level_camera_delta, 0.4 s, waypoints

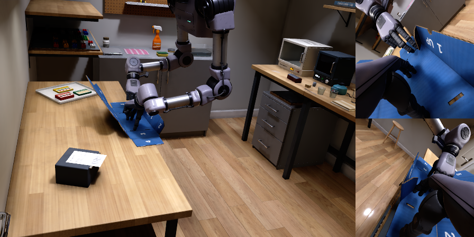R -154 634 1555, -5 100 -5, 30 -4 -95, 85, tips 15 -3 124, 25 95 126, 5 97 125, -11 40 66, -27 37 60. L -146 649 1383, -23 97 -4, 37 5 -93, 88, tips 14 5 124, 25 -98 125, 5 -96 125, -11 -40 65, -27 -38 58. Base. Camera 1485, 4 40 92, 99 -11 0

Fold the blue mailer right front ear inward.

R458501498503501489501t500501500i500503499m500500501r500500499l500500500 L503511501499501499497t501498500i500501500m500500500r500500500l500500500 B500500500
